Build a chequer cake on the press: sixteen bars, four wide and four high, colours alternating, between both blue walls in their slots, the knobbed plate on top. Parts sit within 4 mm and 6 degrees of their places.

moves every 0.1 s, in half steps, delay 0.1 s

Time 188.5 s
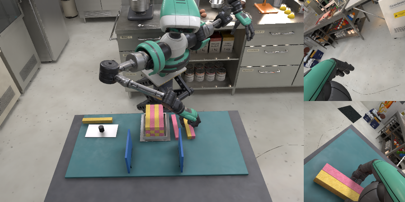C541 R541726453499600499600501506033t515522624i523570625m506571625r490543556l478542551e444664488 L632672583500600500434500575096t515512623i521394624m504394625r487393622l472396602e626679666

hold
Rt500505499i500497499m500498499
R502498501t499500500i500499500m500499500
Rt500499500i500501500m500501500
Rt500499500i500502500m500502500
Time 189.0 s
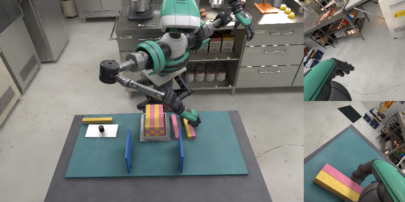C541 R541726453499600499600501506035t515521624i524571625m506571625r490543556l478542551e445664488 L632672583500600500434500575096t515512623i521394624m504394625r487393622l472396602e626679666

R501498498501500503500t500499500i500503500m500503500
R501496498502500507500t500498500i500503500m500503500
R499494496500500517500t500491500i500509500m500508500r500498503l501498502
R501490492498500525500t500485500i500513500m500513500r500497504l500499503
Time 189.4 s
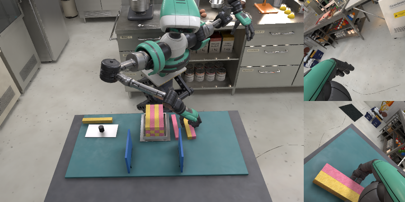C541 R541726453495600500600505506041t515518624i524575625m506575625r490543556l478542551e446662487 L632672583500600500434500575096t515512623i521394624m504394625r487393622l472396602e626679666

R496488492498500529500t500483500i500517500m500517500r500498506l501498506
R489490496498500529500l500499504
R469494498499500516500i500507500r500500503e508476509
R453498496r500500502l500500502e471504516
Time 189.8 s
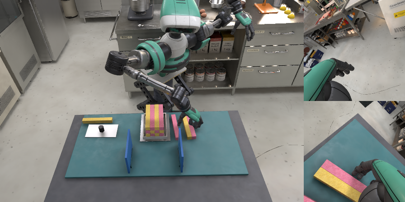C541 R537724451475597498597525506077t515501624i524593625m506593625r490540562l478540557e455650487 L632673583499600500434499575096t515512623i521394624m504394625r487393622l472396602e626679666

R450498498500500500500r500500502e459520515
R456500500500500500500r500500502
R477504500500500487500r500500502l500500501
R494508504502500475500r500500502
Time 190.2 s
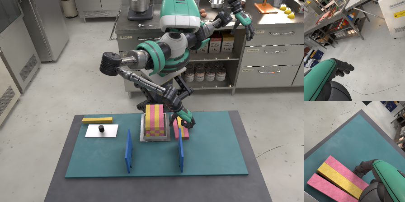C541 R529724451479598498598521506078t515500624i524593625m506593625r490540565l478540558e445656490 L632672583499600500434500575096t515512623i521394624m504394625r487393622l472396602e626679666

R499510510502500469500l501500501e454556518
R498510512502498469500
R499506508501498479500
R499502504
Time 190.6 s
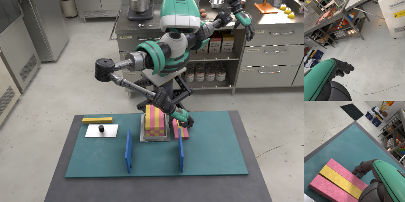C541 R529726453500600499600500506078t515500624i524593625m506593625r490540566l479540559e437665494 L631672583499600500434500575096t515512623i521394624m504394625r487393622l472396602e626679666

hold
hold
hold
hold
hold
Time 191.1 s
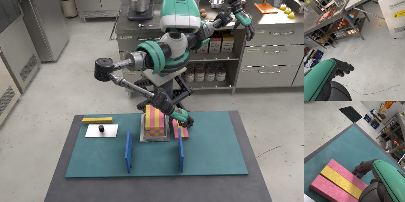C541 R529726453500600500600500506078t515500624i524593625m506593625r490540566l479540559e437664495 L632672583500600500434500575096t515512623i521394624m504394625r487393622l472396602e626679666

R497498501
hold
hold
hold
R500478500t500506500i500495500m500494500
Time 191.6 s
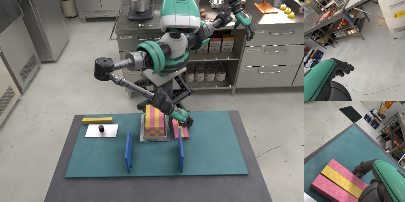C541 R529726453500600499600500506078t515500624i524593625m506593625r490540566l479540559e437664495 L632672583500600500434500575096t515512623i521394624m504394625r487393622l472396602e626679666

R499456502t500512500i500489500m500489500
R495446502502498501500t500512500i500488500m500488500
R489440502502496501500t500511500i500488500m500488500
R478424501501492503500t500511500i500488500m500488500
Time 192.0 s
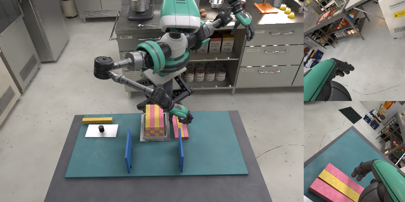C541 R528717453500600500600500507056t515511624i524582625m506582625r490540566l479540559e436662496 L632672583499600500434500575096t515512623i521394624m504394625r487393622l472396602e626679666

R465414503503486503500t500510500i500489500m500489500
R440438509507476504500t500509500i500495500m500495500
R420472513508468507500t500502500i500497500m500497500e487492521
R409492511508464509500t500503500e487492521
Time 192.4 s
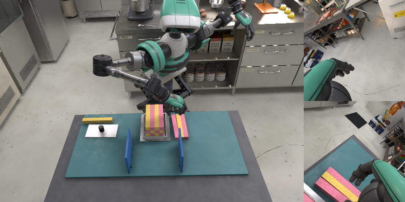C541 R520703454498600502598502518035t515521624i524571625m506571625r490540566l479540559e435661499 L632673583499600500434499575096t515512623i521394624m504394625r487393622l472396602e626679666

R409496513509462511500i500496499m500497499r500500499e490492518
R408498515509462511500i500499500m500499500r500499500e492490516
R408498515507464511500r500499500
R409496513507464511500r500500501
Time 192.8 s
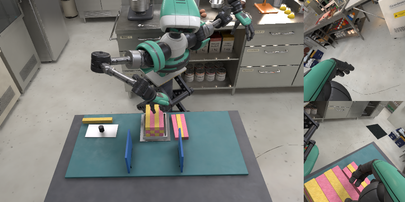C541 R498702458490599506588507546030t515524624i524569625m506569625r490540566l479540559e431658505 L632673583499600500434499575096t515512623i521394624m504394625r487393622l472396602e626679666

R409498513506462513500r500501500
R408502515506462515500
R408504515504464514500
R410510516504464512500
